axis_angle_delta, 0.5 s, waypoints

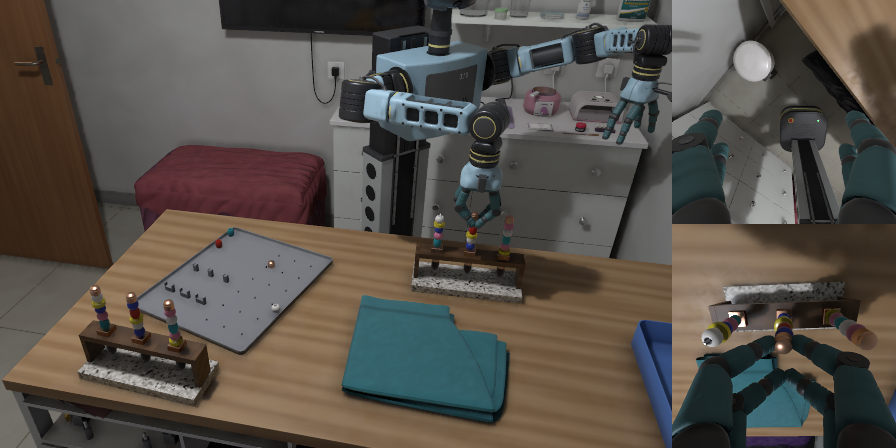R 547 -317 1044, 0 0 -100, 72 70 0, 11, tips 18 -14 130, 19 14 130, -19 7 128, -19 -5 128. L 562 185 1139, 0 0 -100, 0 -100 0, 112, tips 19 66 131, 19 -66 131, -19 -66 131, -19 66 131. Base. Camera 1245 -1132 1657, -72 47 -52, 55 84 0

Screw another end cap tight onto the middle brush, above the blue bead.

right position: 0.1 0.1 0.0; rotation: 0.03 0.09 1.00 2.5; gripper: 1.7; thumb: 0.0 -0.3 0.0; index: 0.0 0.4 0.0; middle: 0.0 0.3 0.0; ring: 0.0 -0.4 0.0
left position: 0.0 -0.1 0.0; rotation: -0.38 -0.93 0.01 0.1
base: 0.0 0.0 0.0
